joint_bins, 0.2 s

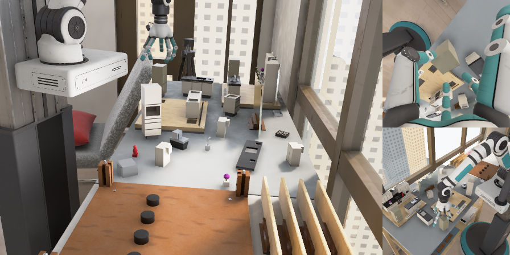R joints -83 31 97 0 52 78, 129 555 169, 0 -1 -100, 100 8 0, 75, tips 0 -45 146, 113 -37 129, 27 37 147, -27 37 147, -112 -37 129. Torso joints 762. Base. Camera 851 -969 518, -32 87 -37, 93 36 4

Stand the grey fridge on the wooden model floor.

128 129 128 128 127 128 121 128 128 128 128 128 128 128 128 128 128 128 128 128 128 128 128 128 128 128
